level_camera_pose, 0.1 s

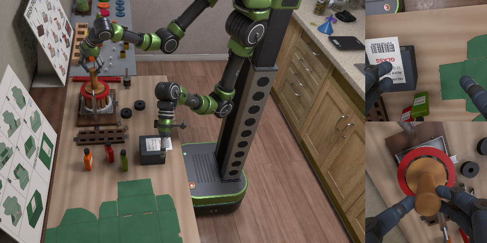R -346 925 1267, 1 100 0, 99 -1 -10, 25, tips 0 -21 145, 12 21 146, -12 20 147. L 10 993 883, 0 100 0, -2 0 -100, 90, tips 0 54 146, 12 -53 147, -12 -52 146. Base. Camera 1170, 6 69 72, 100 -9 0
R413731567501600500599499490025t500500500i500500500m500500500 L503748471500600500498500400090t500500500i500500500m500500500 B500500500

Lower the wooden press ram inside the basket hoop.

R413740567501600500599499490010t500515495i500488496m500487496 Lm500499500
